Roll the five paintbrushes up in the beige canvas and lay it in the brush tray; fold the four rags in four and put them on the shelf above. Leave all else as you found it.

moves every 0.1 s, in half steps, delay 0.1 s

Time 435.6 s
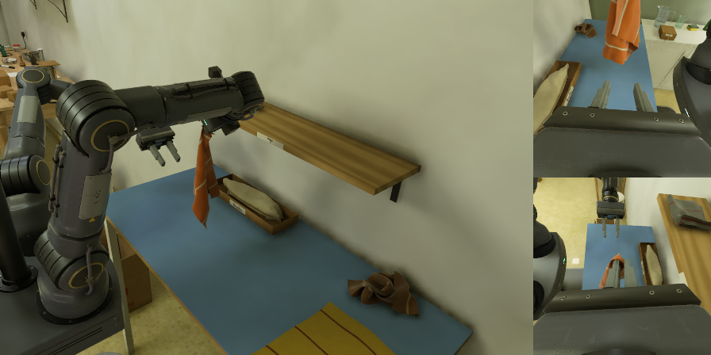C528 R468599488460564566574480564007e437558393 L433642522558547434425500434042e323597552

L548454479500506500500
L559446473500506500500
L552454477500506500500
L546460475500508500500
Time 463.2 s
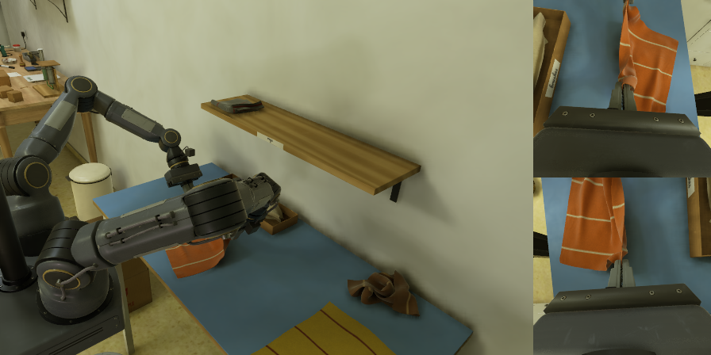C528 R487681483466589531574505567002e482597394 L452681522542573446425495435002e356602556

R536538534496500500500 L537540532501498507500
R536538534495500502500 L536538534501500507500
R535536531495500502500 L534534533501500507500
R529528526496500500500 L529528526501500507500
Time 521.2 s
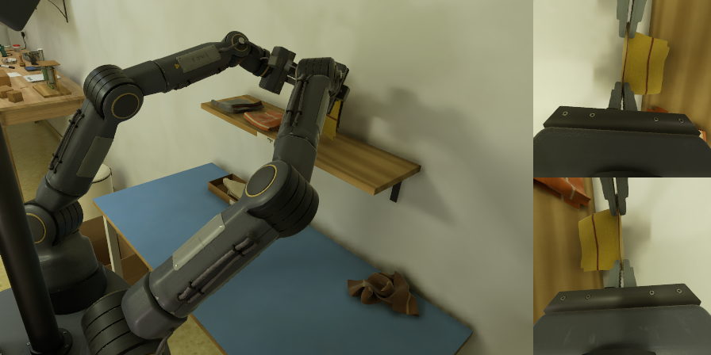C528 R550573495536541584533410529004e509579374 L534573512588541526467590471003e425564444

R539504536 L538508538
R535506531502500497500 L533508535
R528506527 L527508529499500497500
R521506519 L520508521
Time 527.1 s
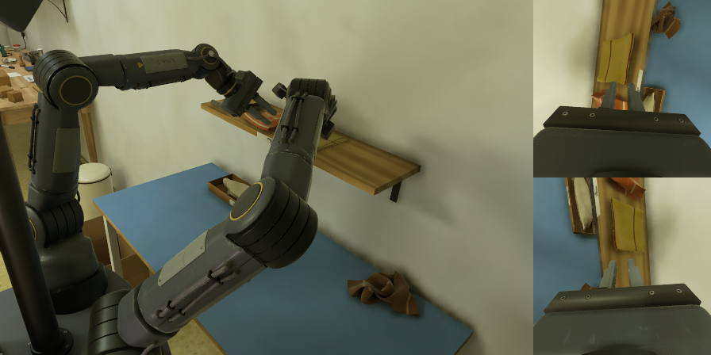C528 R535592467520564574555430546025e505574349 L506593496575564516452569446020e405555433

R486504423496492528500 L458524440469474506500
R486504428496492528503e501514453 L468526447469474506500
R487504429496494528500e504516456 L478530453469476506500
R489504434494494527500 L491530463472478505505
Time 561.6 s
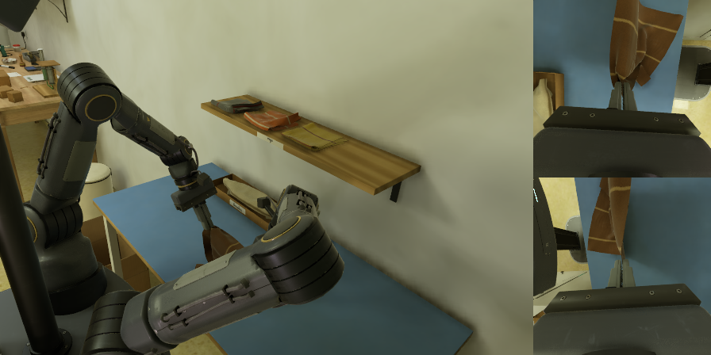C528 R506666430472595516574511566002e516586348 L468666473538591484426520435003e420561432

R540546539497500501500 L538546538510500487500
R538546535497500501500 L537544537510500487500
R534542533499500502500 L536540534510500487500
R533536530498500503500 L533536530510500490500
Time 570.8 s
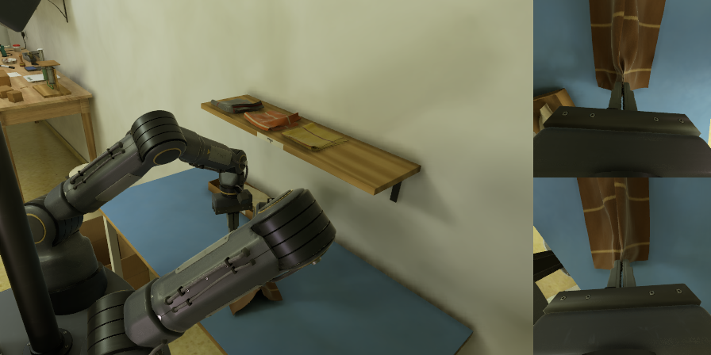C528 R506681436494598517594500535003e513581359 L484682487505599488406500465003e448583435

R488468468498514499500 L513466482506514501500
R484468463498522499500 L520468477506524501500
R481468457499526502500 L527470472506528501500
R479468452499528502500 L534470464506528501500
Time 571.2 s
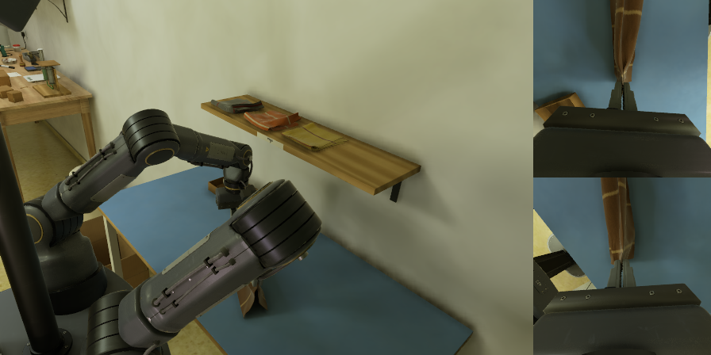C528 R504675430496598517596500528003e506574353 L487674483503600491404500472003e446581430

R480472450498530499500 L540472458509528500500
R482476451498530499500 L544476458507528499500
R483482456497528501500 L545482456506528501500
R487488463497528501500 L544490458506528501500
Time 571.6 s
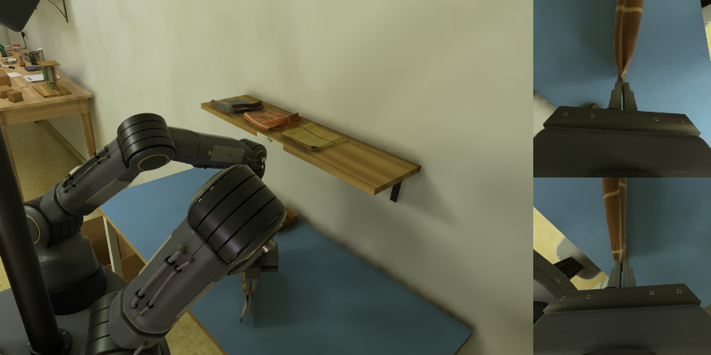C528 R500668419499599517600500507003e493566344 L495668476501600497400501493003e446581423

R490494469498530499500 L548494456505532498500
R492498473500532500500 L552498451504534497500
R493500475499534502500 L559500448504534497500
R492500477499534502500 L566500443504534497500
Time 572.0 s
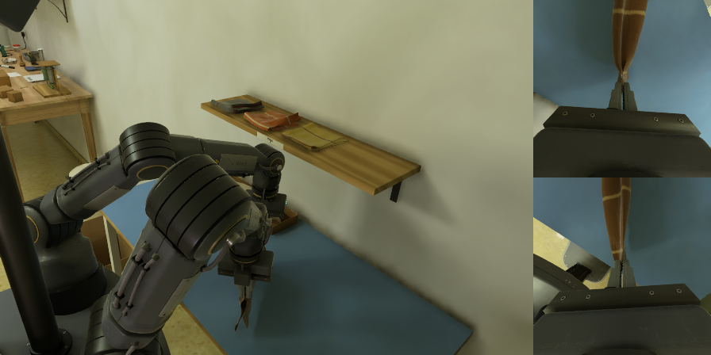C528 R497666411503599515598500482003e483562340 L507666465500600501402500518003e448585419

R492500477498534499500 L571500439502536497500
R495500481498534499500 L570500441502534497500
R494500483500534500500 L565500445502534497500
R495500484500536500500 L564500447502534497500
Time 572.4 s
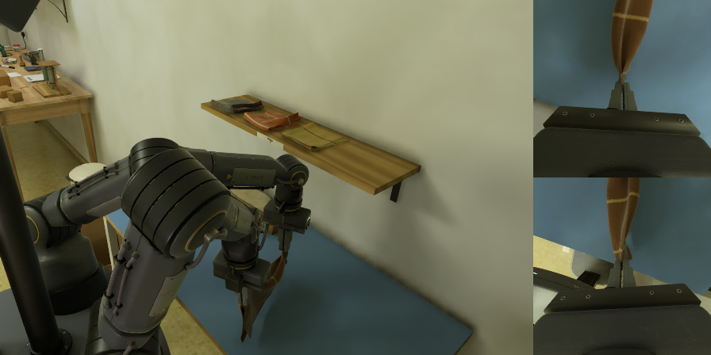C528 R497667406506599513591500458003e478560339 L522667452502600503409500542003e452592417

R494500485499534502500 L556500453505534496500
R495502488499534502500 L548502460505534496500
R498502492498536499500 L535502471502536497500e517536498
R496502495498534499500 L520502481502534497500e511522497
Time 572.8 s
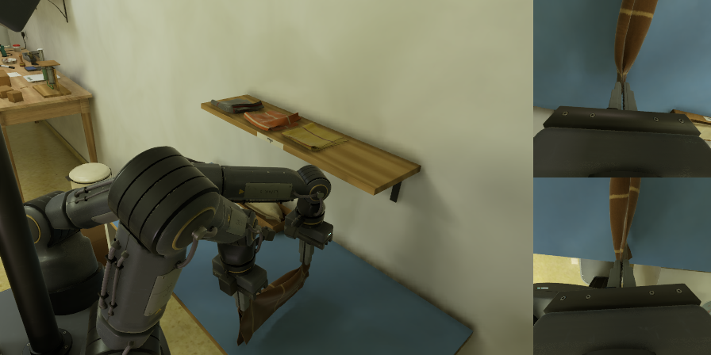C528 R496667404508599512579501439003e475559339 L534667443504600505421500561003e457600418

R491506504495520497500 L504506497497520494500e496496495
R483510514491506492500 L489510512491506491500
R475518527488500489500 L475516527488500489500
R469524535488500489500 L467522534488500489500
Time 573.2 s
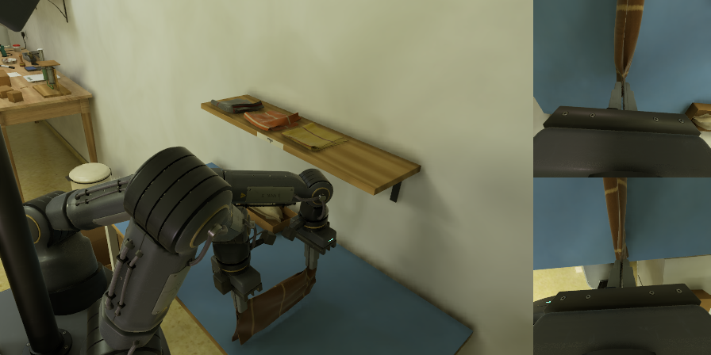C528 R495668403512599507566497425003e480560341 L538668441509600503434503575003e457600417

R464526539488500489500e574530581 L462526538488500489500
R462528538488500489500 L461526540488500489500
R462530538487500486500 L462528538486500488500
R462530538484500484500 L464530539483500486500
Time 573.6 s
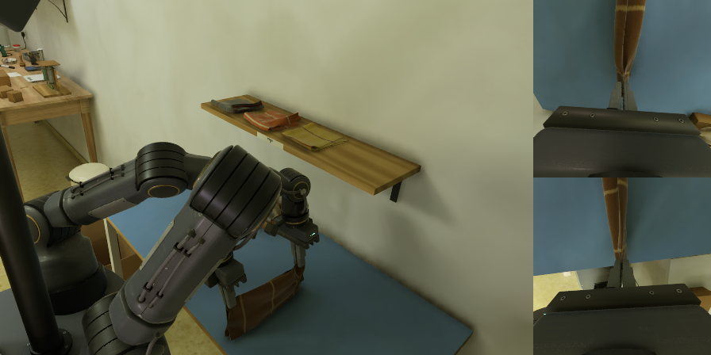C528 R488674412521598497565484426003e495566358 L530674449518598493435517574003e453592420

R461532540482500483500 L464532539482500483500
R461534540482500483500 L463534541482500483500
R462534538482500483500 L461534540482500483500
R465532538480500482500 L462530538480500482500
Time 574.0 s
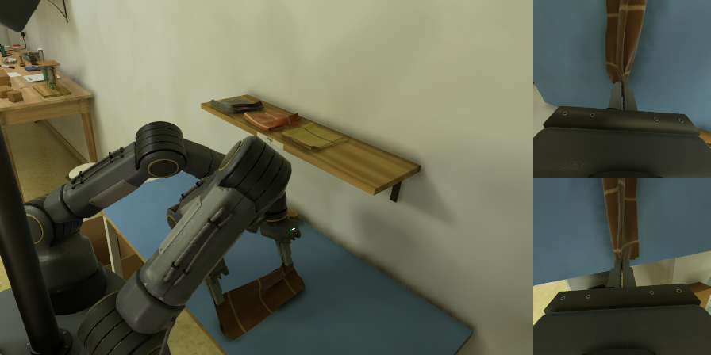C528 R482681419531594486563469429003e498574385 L524681456527595483437531571003e451587430

R467530534481500485500 L466528536482500483500
R469528531483500486500e468550590 L470526533484500484500
R472526530485500485500e467548580 L473524528483500486500
R470524529484500484500 L473522528483500486500
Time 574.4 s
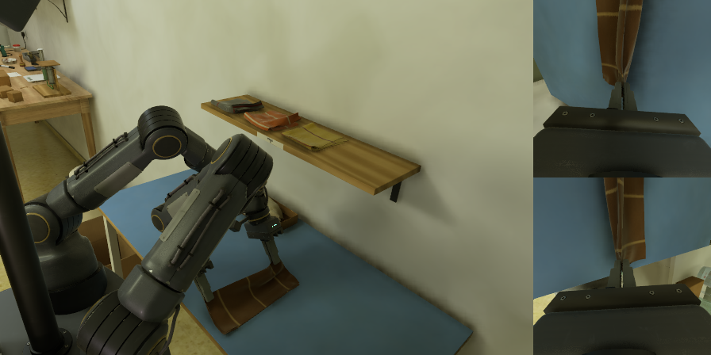C528 R474688428543586472558450435003e492583408 L516688465539587469443549566003e448585447

R474520526483500486500 L474520526483500486500
R476520523485500487500 L476518526485500487500
R486512513 L485510515490500490500
R495504502497500496500
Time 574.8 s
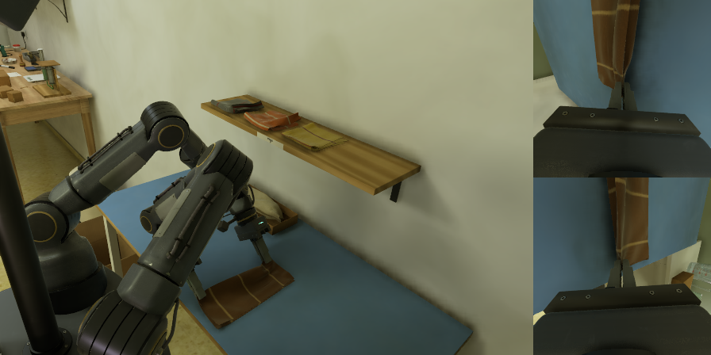C528 R468693434552577462551437442003e482593422 L511693471548578459448563558003e445587462

R499498497
hold
L500500500
hold
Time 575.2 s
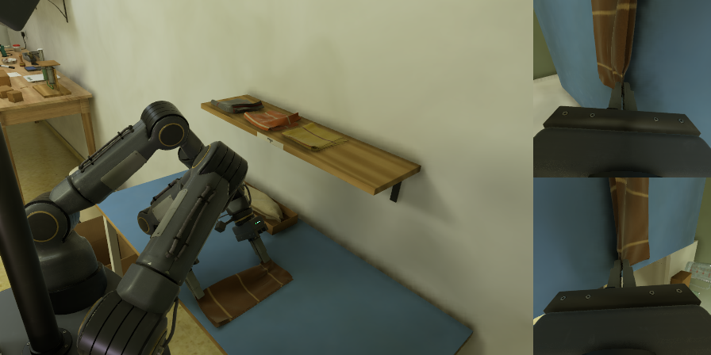C528 R468694435553576462550436442003e481594424 L510693472549576457450565557003e445588464

R499498497500500500510 L498500499500500500510
R498498499500500500505 L498498499500500500505
R498498499500500500510 L498498499500500500510
R497496501 L497496501
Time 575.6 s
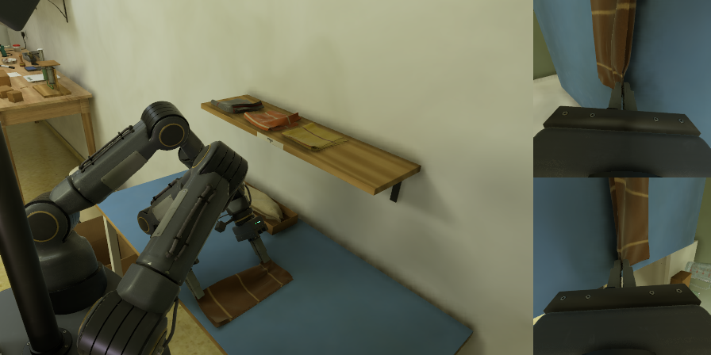C528 R468694435553576462550436442003e481594424 L510694472549576457450565557003e445588464

R496494500500500500517 L497494501500500500507
R496494500 L496492503
R492488502500500500515 L494488506
R483480509 L490480510
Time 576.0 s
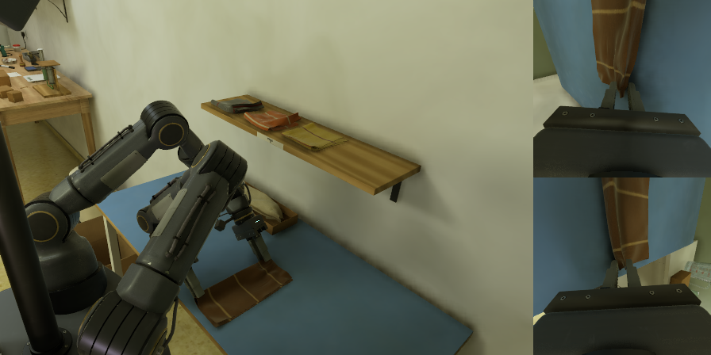C528 R467693435553576461551436443020e481594424 L510693472549576457450565557020e444587464

R476468514 L482468515500498500503
R470458517 L476458519
R470458517 L475456520
R474464513e489492499 L478462520
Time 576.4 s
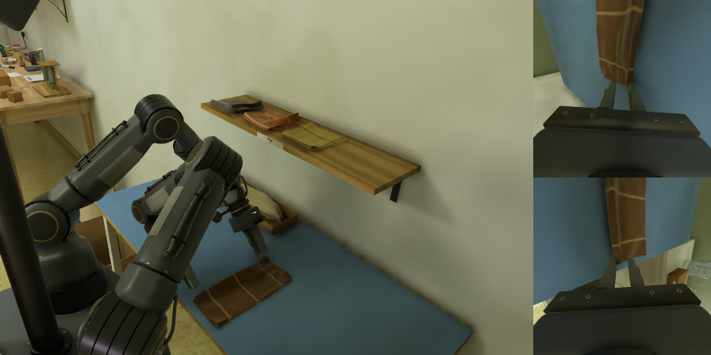C528 R463687438553576462551436442022e477591423 L506687476549576458449565557023e441583464

R488474509503492504506e503490490 L481472514502496505505
R503484499506480510500e521480475 L483482509502484513500
R519490487510470515509 L486490501501474519503
R531492481512466516500 L487492499502472522500
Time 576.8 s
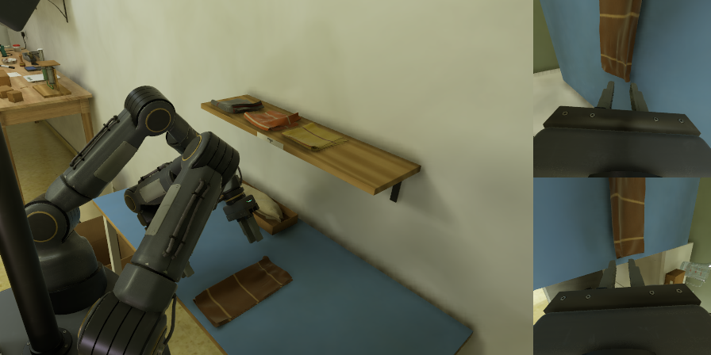C528 R460681440552578466556438445022e478588421 L502681479548578460444562555028e437579462

R540494479511466518504 L484494496502472522504
R548494476509468517500 L484496496504472521500
R554494473509468517503 L482496495504472521503
R557496472512466516500e562474406 L482496492502472522500
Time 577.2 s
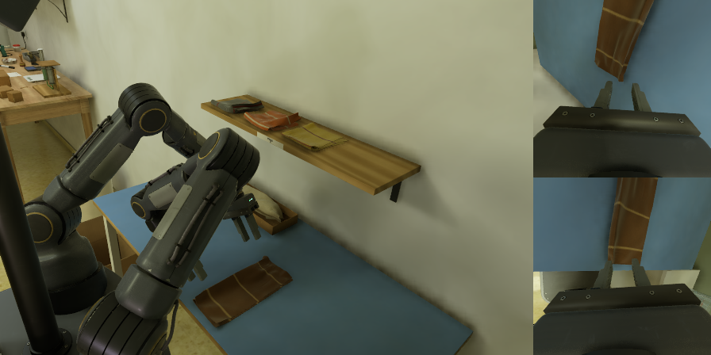C528 R468680436548586485575450457035e488580408 L499680479543586471425552542035e437575453

R557496472512466516504e560480398 L483496490502472522504
R555496476509466517500e549480392 L481498489502472522500
R552496481509468517503e537482393 L481496489503472520503
R546498487510468515500 L484498488503472520500
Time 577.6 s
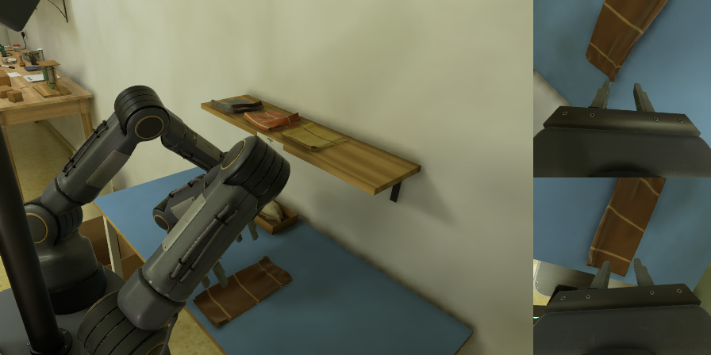C528 R479679431540592501588462472042e500575386 L496679478535591480412540527042e439574443

R540498490508468514500 L485500487499472518500
R535500495504466514500 L485500487494470515500
R531500499502468513504 L485500487491470511504
R528502500500468512500 L485502485491470509500
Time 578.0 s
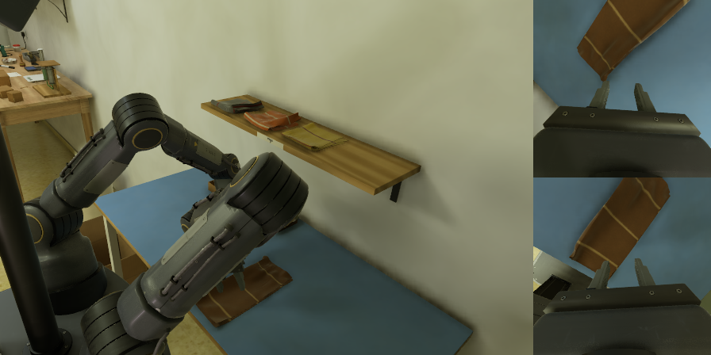C528 R489679429526595516597475496045e504573367 L492679475525596486404526504045e440575434

R531502499500468512503 L485504482491468509500
R530504501500468512500 L485504482491468509500
R530504501500468512500 L486504481491470509505
R527506501500466512500 L487506479491470509500
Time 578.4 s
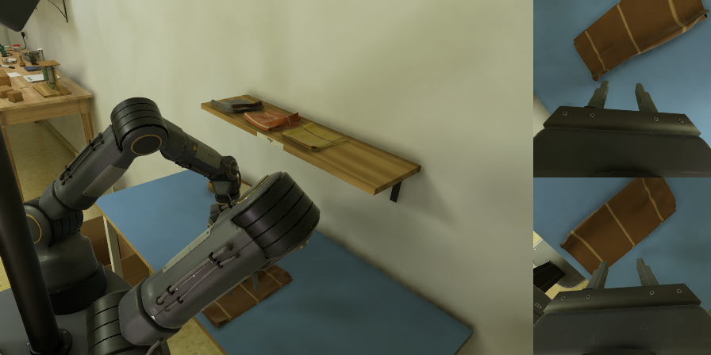C528 R496680429513597521597483518052e507576357 L489680472523596485404519480049e441576429

R528508504501466510504e535540471 L487508479491468509500
R525508505500468509500e538546478 L488508477491470509500
R524510507499468511500e538548482 L486510476491470509504
R523510508500466512500 L485510473491468509500
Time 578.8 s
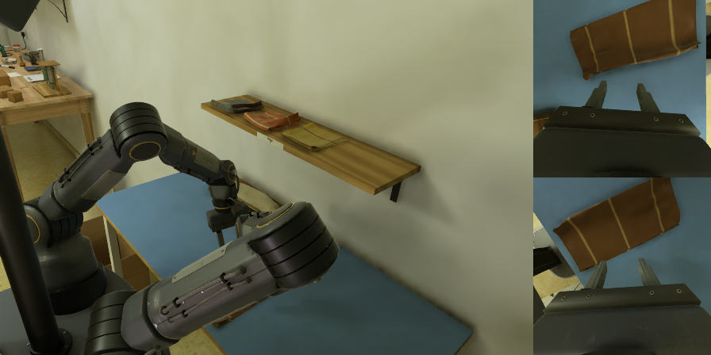C528 R502682429500597522591491541056e514583351 L487682467520597483410511458054e442577425

R522510510500466512504 L486510472491468509500
R520510513500466512500 L486512472491470509500
R514510512500474509500 L489510478493476508500
R506504506 L494504490
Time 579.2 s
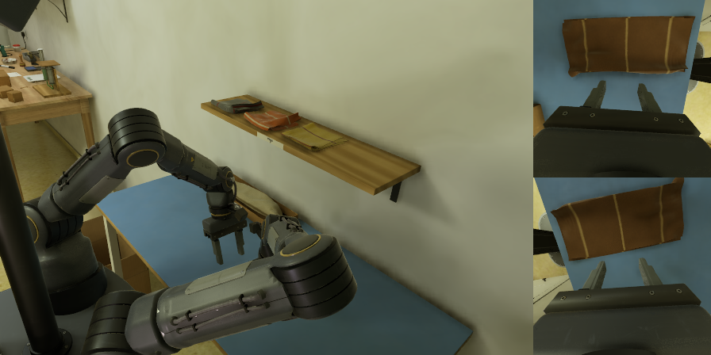C528 R508684431485597520578499562060e522594349 L485684461518597481422502438058e442578421

L497498498499498502503
hold
hold
hold
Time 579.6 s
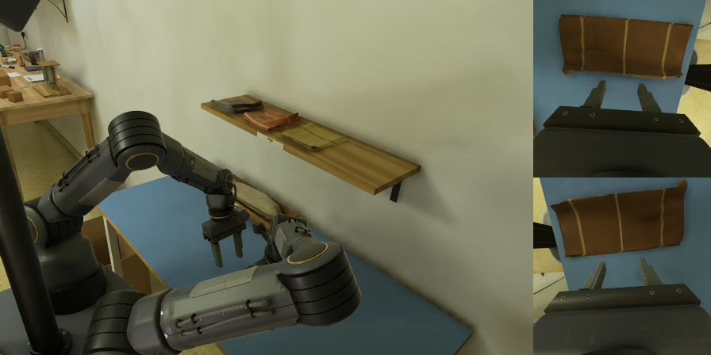C528 R509685432483597519575500566060e523596349 L484685460517597481425500434058e442579420

L498500499498500499503
hold
hold
hold
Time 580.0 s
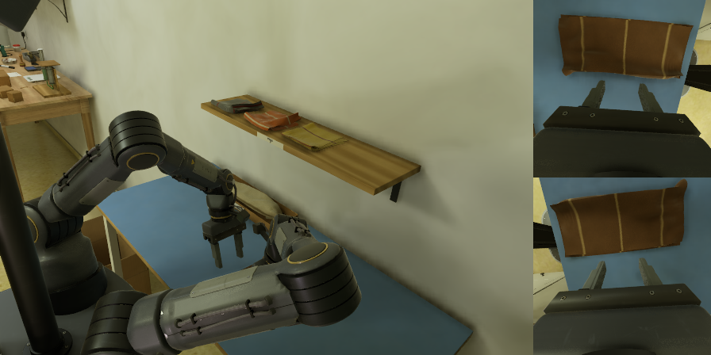C528 R509685432483597519575500566060e523596349 L484685460517597480425499434061e443579420

hold
R487524511500498500500 L508522486501498498500
R477548524500496500500 L517546473
R476550526502496501500 L518552471498498499500
R481538521502498501503 L515540477498496499500
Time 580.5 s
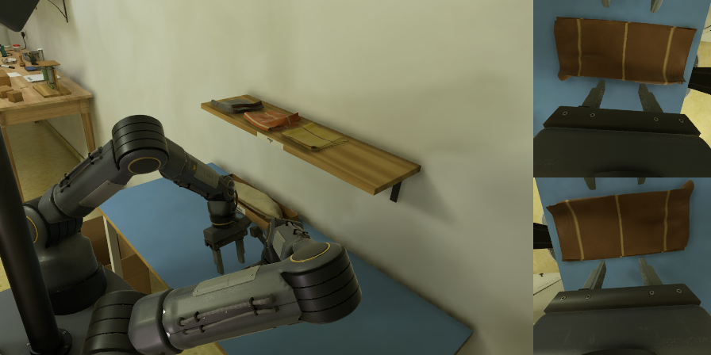C528 R506690435482597519574500567060e525599353 L486690457518597481426500433061e445581419

R485528515502498501500 L510528483
R491518509502498501496e509520509 L507516488499498497493
R494506503502498501500e507516499 L503508495497498496500
R497502501502498501490 L498502499497498496490
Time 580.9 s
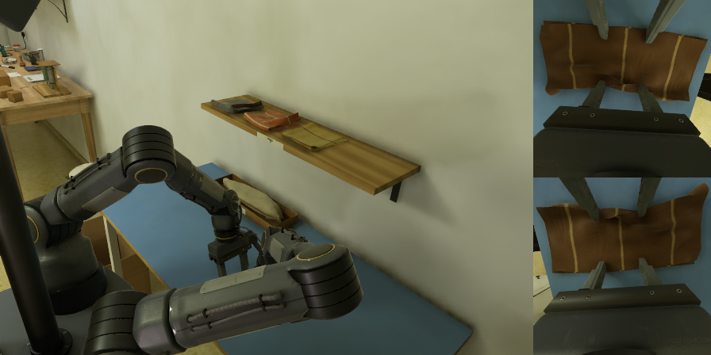C528 R504696438481596520573500568060e527604358 L489696453518596480427500432061e448585418

R497502501503500502500
R497502501503500502490 L499502502497500496490
R498502499503500504500 L499502502497500496490
R500502500503500504493 L499502502497500496495
